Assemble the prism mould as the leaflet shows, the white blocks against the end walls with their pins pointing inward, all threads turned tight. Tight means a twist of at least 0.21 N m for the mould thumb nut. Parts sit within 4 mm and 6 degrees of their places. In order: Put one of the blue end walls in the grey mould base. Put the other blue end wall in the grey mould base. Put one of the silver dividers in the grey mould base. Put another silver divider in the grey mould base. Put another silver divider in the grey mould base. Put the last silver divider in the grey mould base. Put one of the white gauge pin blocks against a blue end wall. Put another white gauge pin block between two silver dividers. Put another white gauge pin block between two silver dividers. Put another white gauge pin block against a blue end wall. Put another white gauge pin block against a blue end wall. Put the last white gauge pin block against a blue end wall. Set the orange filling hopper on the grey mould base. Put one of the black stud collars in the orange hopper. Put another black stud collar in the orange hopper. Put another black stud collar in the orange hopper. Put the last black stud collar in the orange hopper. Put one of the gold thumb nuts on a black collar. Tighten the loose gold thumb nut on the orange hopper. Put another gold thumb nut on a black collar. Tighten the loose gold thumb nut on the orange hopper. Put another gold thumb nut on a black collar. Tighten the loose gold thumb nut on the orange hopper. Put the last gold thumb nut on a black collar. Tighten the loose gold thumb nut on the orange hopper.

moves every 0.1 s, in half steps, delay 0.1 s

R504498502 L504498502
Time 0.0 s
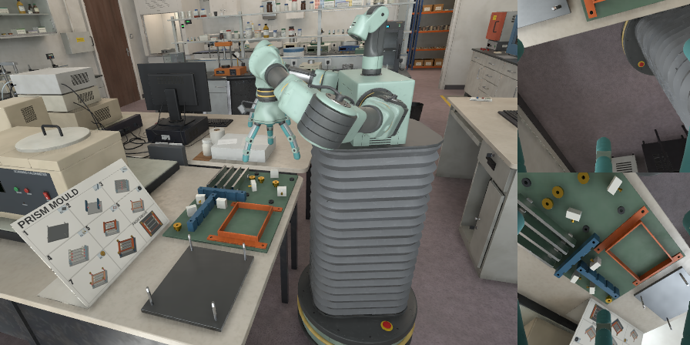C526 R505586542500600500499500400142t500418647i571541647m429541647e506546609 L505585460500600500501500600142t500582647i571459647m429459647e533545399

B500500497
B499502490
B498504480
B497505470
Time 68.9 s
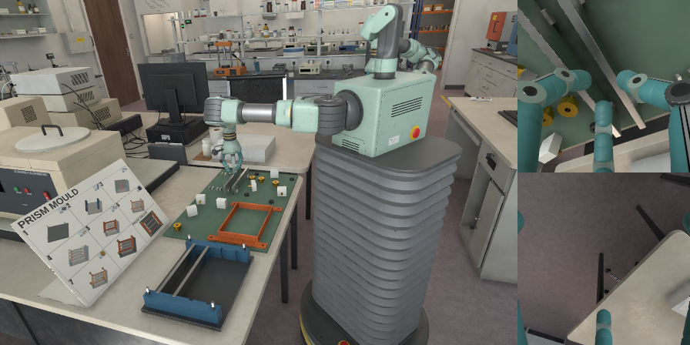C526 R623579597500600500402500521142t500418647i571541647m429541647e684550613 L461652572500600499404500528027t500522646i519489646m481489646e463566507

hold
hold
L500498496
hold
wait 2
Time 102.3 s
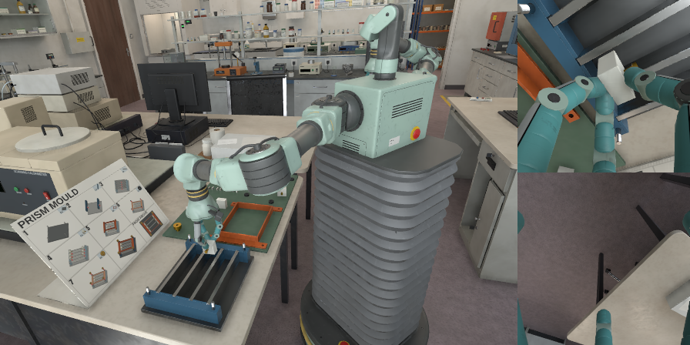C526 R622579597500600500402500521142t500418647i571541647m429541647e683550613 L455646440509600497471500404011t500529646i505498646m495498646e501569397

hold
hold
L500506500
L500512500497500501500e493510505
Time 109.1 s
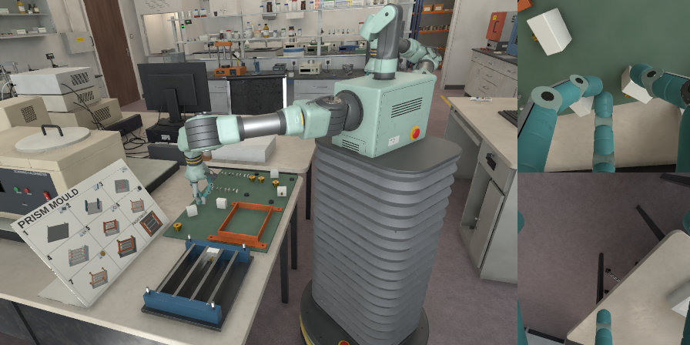C526 R622579597500600500402500521142t500418647i571541647m429541647e684550613 L435650516502600508491508401021t500535647i508495647m491495647e460564451

L480508587489494503500
L487508561492496503500
L493504530
hold
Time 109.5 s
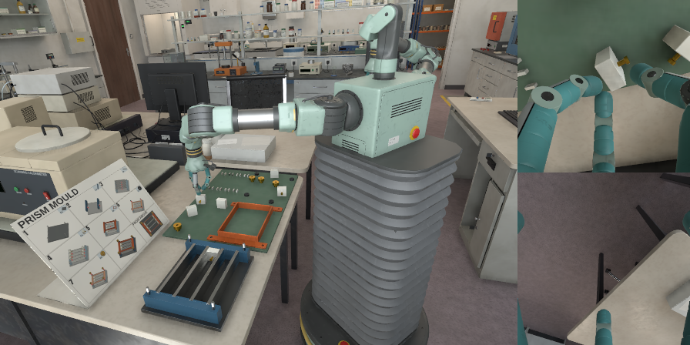C526 R622579597500600500402500521142t500418647i571541647m429541647e684550613 L430652533500600500495500400021t500535647i508495647m491495647e457564474

L500498500
hold
hold
L501512498
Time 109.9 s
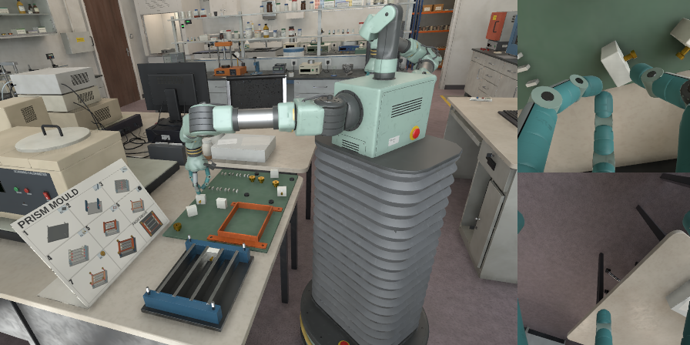C526 R623579597500600500402500521142t500418647i571541647m429541647e684550613 L430653535500600500495500400021t500535647i508495647m491495647e457564476

L501528498
L501536498500498500500
L501532498
L501520498
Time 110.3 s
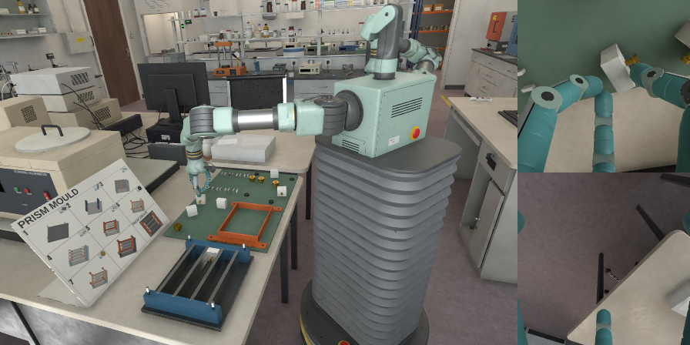C526 R622579597500600500402500521142t500418647i571541647m429541647e684550613 L430657535500600500495500400021t500535647i508495647m491495647e457567478

hold
hold
hold
Lt500496500
Lt500488500
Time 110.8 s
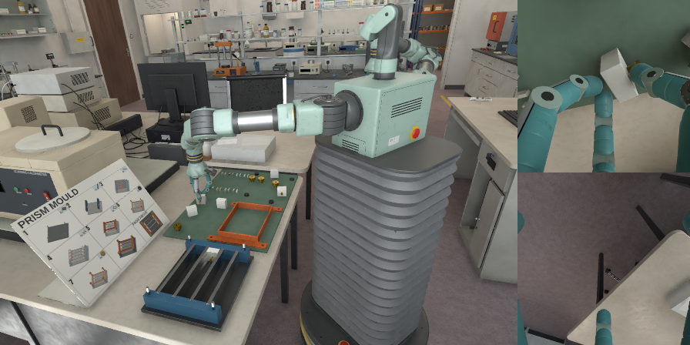C526 R622579597500600500402500521142t500418647i571541647m429541647e684550613 L429660535500600500496500400021t500535647i508495647m491495647e457568478

Lt500488500
Lt500487500
L503498499t500498498i495504497m505504497
L503498499t500493496i488509493m512508493
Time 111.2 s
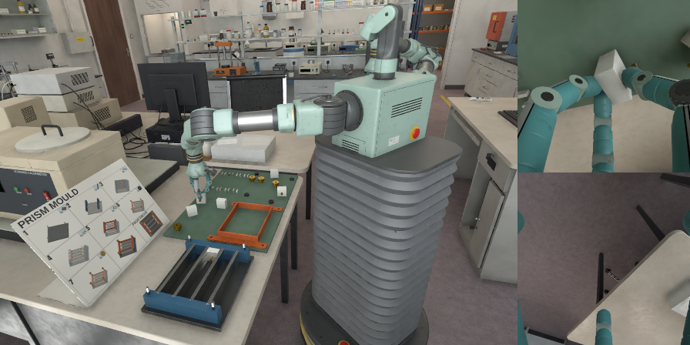C526 R622579597500600500402500521142t500418647i571541647m429541647e684550613 L429659535500600500496500400016t500527648i508494647m491494647e457568478

Lt500487492i482512487m518512487
Li483511487m517511487
Lt500484494i482511488m517511488
L501486498t500485494
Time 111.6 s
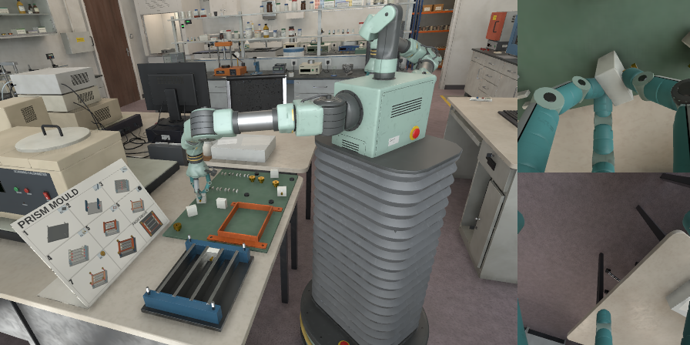C526 R622579597500600500402500521142t500418647i571541647m429541647e684550613 L429660535500600500496500400011t500527646i505496645m494496645e457568478

L502474496
L504456484502502501500
L508446463501504503500
L513438426501506503500
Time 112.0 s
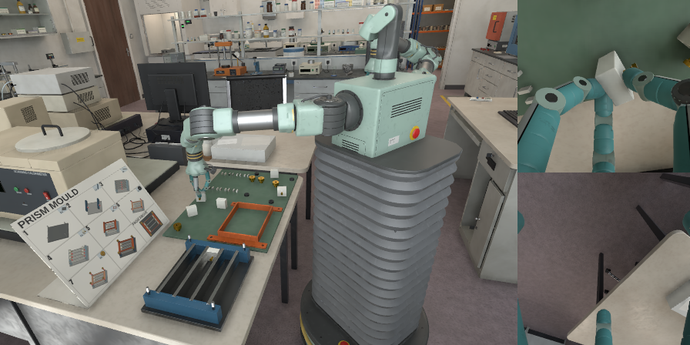C526 R622579597500600500402500521142t500418647i571541647m429541647e684550613 L429656534500600500496500400011t500527646i505496646m494496645e457566476

L520442391499508502500
L524450362499510502500
L525462351500512504500
L525472346500512504500
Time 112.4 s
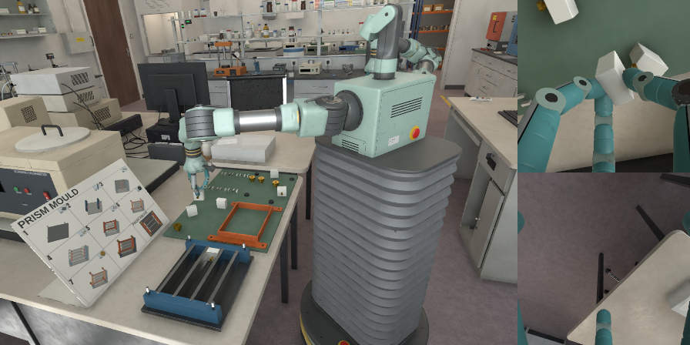C526 R622579597500600500402500521142t500418647i571541647m429541647e684550613 L432647518498600500491500400011t500527646i505496646m494497645e459562457

L527478347500512504500
L527480347500512504500
L527480347500512504500
L527482347500512504500
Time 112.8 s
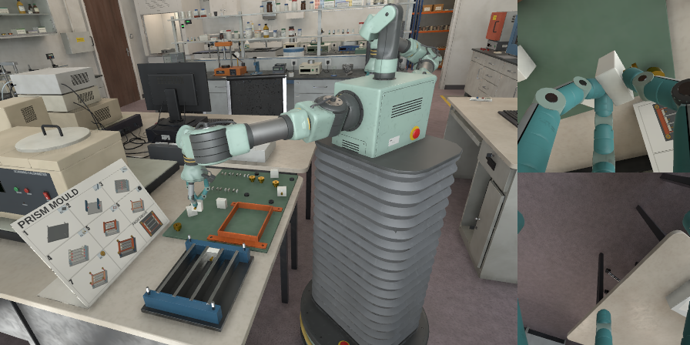C526 R622579597500600500402500521142t500418647i571541647m429541647e684550613 L436643491495600501484500401011t500527646i505496646m494497645e470568429

L526484349498512504500
L525488355498512504500e599528403
L523496363499510502500e593518420
L520508378501508503500e585518436
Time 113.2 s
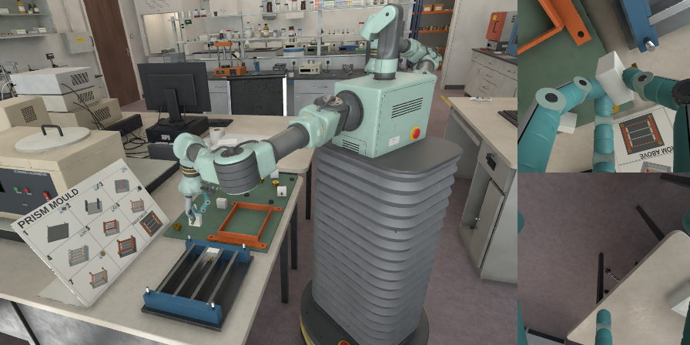C526 R622579597500600500402500521142t500418647i571541647m429541647e684550613 L441640465493600502477500403011t500527646i505496646m494497645e487575408

L517518396501508503500
L512526428
L509530457499504502500
L505522482
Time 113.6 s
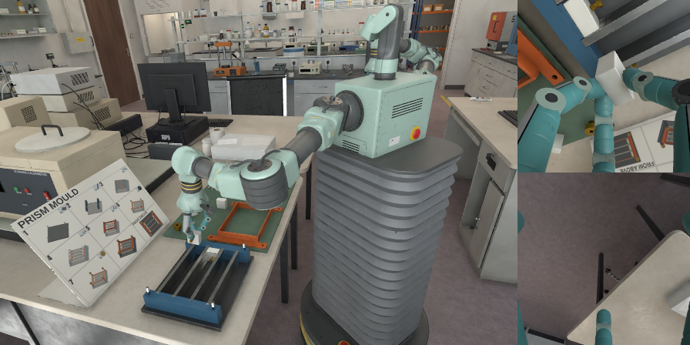C526 R622579597500600500402500521142t500418647i571541647m429541647e684550613 L444643446492600503472501404011t500527646i505496646m494497645e501578398

hold
hold
hold
L502504496504502497500
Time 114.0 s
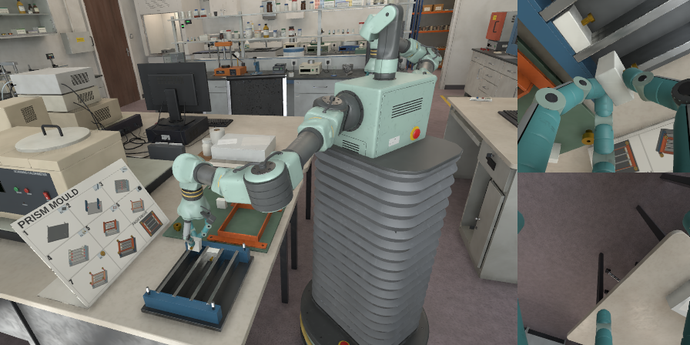C526 R622579597500600500402500521142t500418647i571541647m429541647e684550613 L444646444492600503471500404011t500527646i505496646m494497645e502579397

L501510494508504493500
L504512493
L507510495
L505508498502502496500
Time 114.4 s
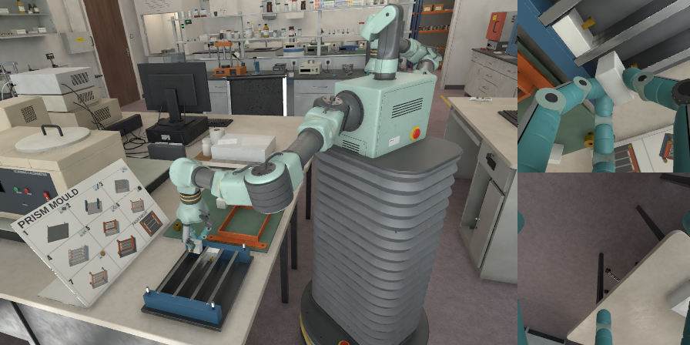C526 R622579597500600500402500521142t500418647i571541647m429541647e684550613 L444648443495600506470504405011t500527646i505496646m494497645e502579397

L503510499499502493500
L497520501497500489500
L495530502494500486500
L495538502e471510521
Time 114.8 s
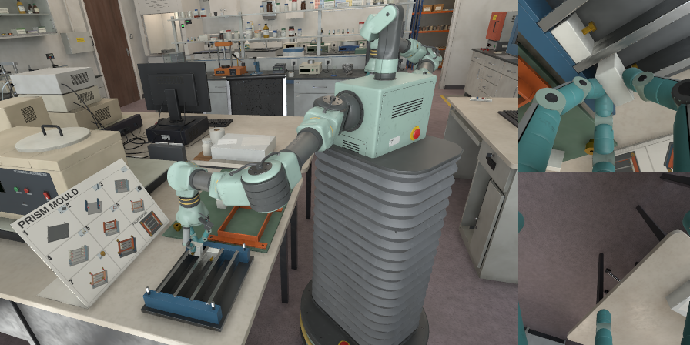C526 R622579597500600500402500521142t500418647i571541647m429541647e684550613 L444651443499600505469505405011t500527646i505496646m494497645e501579398

L497538501
L500530500
L501518498500500500500
L503506499
